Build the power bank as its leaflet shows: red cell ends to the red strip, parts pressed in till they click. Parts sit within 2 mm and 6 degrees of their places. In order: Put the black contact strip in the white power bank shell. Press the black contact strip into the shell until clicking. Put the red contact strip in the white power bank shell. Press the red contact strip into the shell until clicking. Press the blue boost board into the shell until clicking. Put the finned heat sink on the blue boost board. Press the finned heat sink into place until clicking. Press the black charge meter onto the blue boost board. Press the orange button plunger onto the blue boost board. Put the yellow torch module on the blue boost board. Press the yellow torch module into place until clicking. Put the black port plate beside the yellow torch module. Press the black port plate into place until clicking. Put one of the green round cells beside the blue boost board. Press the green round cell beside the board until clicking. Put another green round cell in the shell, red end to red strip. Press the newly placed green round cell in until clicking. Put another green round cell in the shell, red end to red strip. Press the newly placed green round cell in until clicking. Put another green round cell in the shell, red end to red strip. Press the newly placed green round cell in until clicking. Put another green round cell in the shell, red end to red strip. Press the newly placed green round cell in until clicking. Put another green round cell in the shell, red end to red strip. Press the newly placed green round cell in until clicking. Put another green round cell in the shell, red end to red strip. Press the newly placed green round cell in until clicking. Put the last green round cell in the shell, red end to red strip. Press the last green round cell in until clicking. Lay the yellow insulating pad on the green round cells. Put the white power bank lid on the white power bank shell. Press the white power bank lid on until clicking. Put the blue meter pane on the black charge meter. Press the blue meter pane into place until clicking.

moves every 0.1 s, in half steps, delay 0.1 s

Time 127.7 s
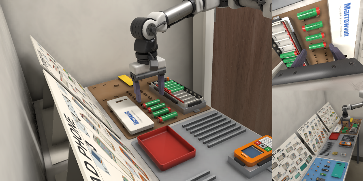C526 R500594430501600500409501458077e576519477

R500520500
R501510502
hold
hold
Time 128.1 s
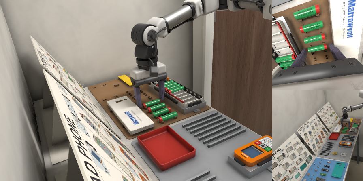C526 R500598430501600500409501459077e575522477

R500500500500500500460
R500500500500500500460
R500500500500500500460
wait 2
R500500500500500500460
R500498500500500500490
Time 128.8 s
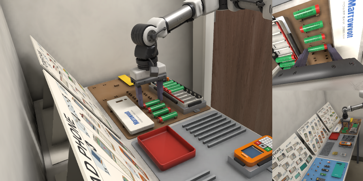C526 R500598430501600500409501459064e575522477

R500492500500500500490
R502478499500500500490
R507456500
R519436505
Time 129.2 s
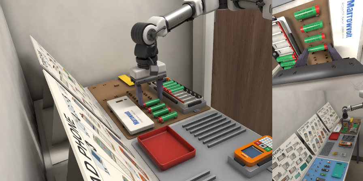C526 R500597430500600500409500459064e575521477

R547436512
R579452520500498500500
R600474524
R601490526
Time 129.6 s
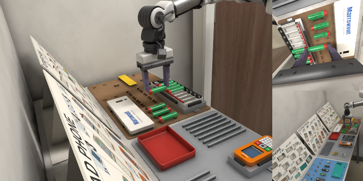C526 R509585432500600500409500459064e586514478

R577502517e579502504
R548508511
R521512504
R507512503
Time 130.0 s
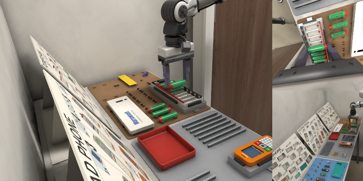C526 R525584436500600500409500458064e603513480

hold
hold
hold
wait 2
R502506499504498495500
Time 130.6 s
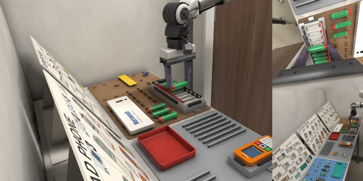C526 R526586436500600500409500458064e603514480

R504512500506496490500
R503514498506498490500
R502514499503500493500
R497508499
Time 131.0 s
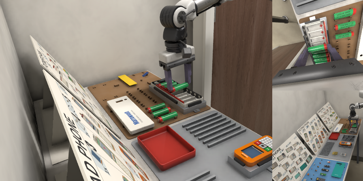C526 R526588436506600503410507457064e600513480

R495506499
R496506498
R499510498498500504500
R502512499496500509500
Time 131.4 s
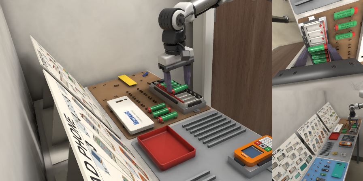C526 R526590436506600504410507457064e597513480

R502512499495500512500
R500510500
R500508500498500504510
R500504500498500501506
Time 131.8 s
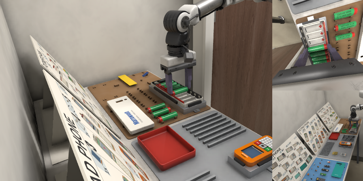C526 R526592436501600501410501457064e602516480

R500502500
hold
hold
R501494502
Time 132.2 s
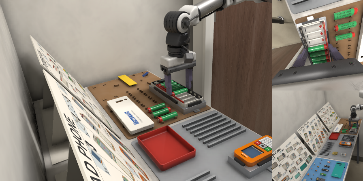C526 R526592436500600501410500457070e602517480

R500488500500500500482
R500490500
hold
hold
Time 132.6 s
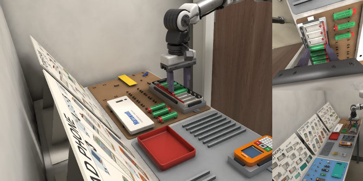C526 R526591436500600501410500457052e603516480

hold
R500504500
R500508500
R500512500
R500516500
R500520500
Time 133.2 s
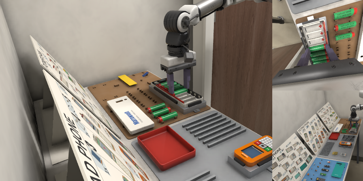C526 R526592436500600501410500457052e602516480

R500528500
R500530500
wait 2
R500522500
R498512501499500498525
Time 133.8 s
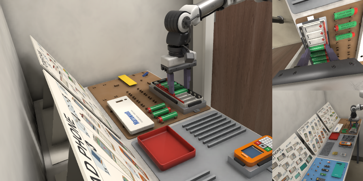C526 R526592436500600501410500457052e602516480

R496492498
R489474493
R467468480
R446478464
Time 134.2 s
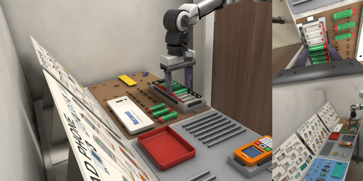C526 R525590436500600501410501457072e601515480

R424492450500498500500
R415500443
R426510451500498500500e403514481
R446520464e431522485
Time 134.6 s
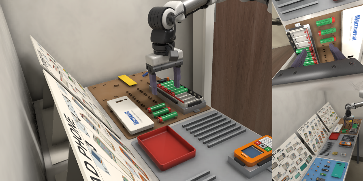C526 R512587427501600501410501457077e584514478

R471524482
R489520493
hold
hold
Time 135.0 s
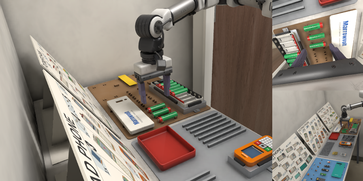C526 R504591422501600501410501456077e574517476

hold
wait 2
R499504503
R499510503500502500500
R499524503
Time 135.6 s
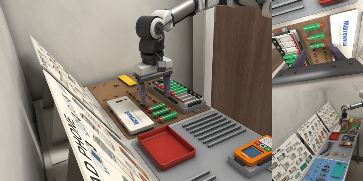C526 R504592422500600501410501456077e574518476

R498534501498502501500
R498532501
R500520500
R501510502
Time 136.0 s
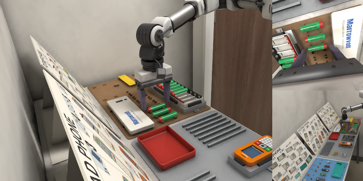C526 R504597422500600500410500457077e574521476

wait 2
R500500500500500500460
R499500498500500500460
R500500500500500500460
R500500500
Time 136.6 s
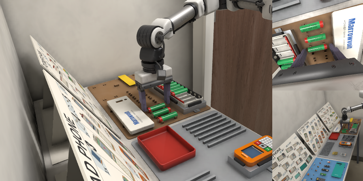C526 R504598422500600500410500457077e574521476

R500500500500500500460
R500500500500500500490
R500498500500500500490
R500490500500500500490
R502480499
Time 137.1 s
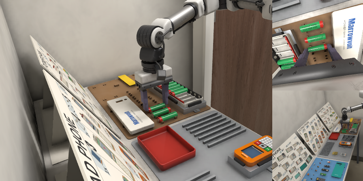C526 R504598422500600500410500457064e574521476

R507456503
R518438508
R545436517
R574452526
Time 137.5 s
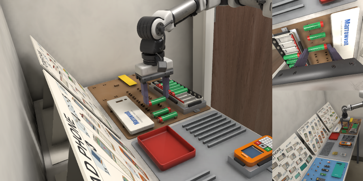C526 R505590423500600500410500457064e577517477

R595474534
R598490535
R574502526e586504507
R544508516
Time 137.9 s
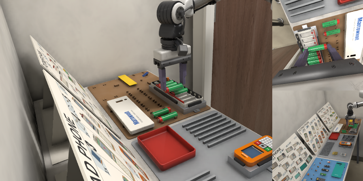C526 R522584429499600500410499457064e596512479

R518512508
R507510503
R501506502
R500502500
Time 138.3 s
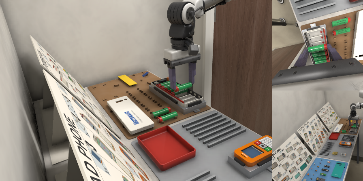C526 R528586431500600500410500457064e603514480

hold
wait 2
R500506500504502495500
R503512501506502490500
R503516501506500490500
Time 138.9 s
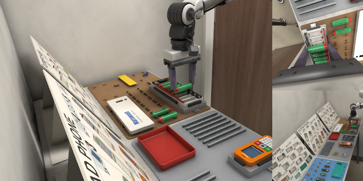C526 R528586431501600501409501458064e602513480

R502514499503500493500
R497508499
R495504499
R496506498498500501500
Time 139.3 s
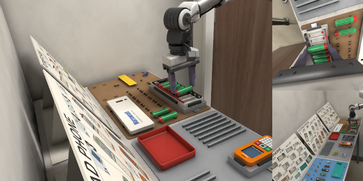C526 R528589431506600504409507458064e598513480

R499510498498500504500
R500514500496500509500
R501514502495500512500
R503510501
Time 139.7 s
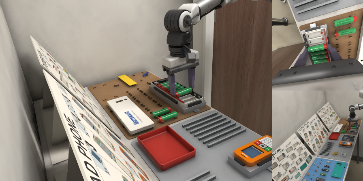C526 R528591431504600502409504458064e599515480

R502506499499500503510
R500504500500500500506
hold
hold
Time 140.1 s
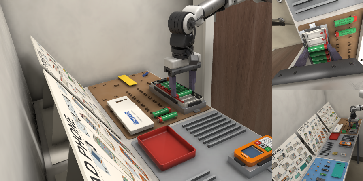C526 R528592431500600501409500458064e602516480

hold
R500494500
R500488500500500500482
hold
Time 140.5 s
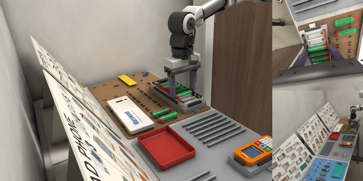C526 R528592431500600501409500458070e602516480

hold
hold
hold
R500504500
R500508500
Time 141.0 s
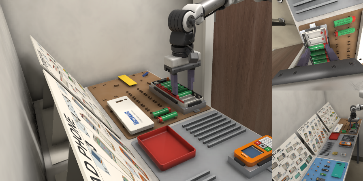C526 R528591431500600501409500458052e602516480

R500512500
R500514500
R500522500
R500530500
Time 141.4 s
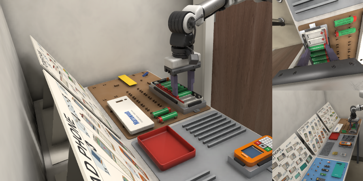C526 R528592431500600501409500458052e602516480

hold
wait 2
R500522500
R499512498499500498525
R495492496
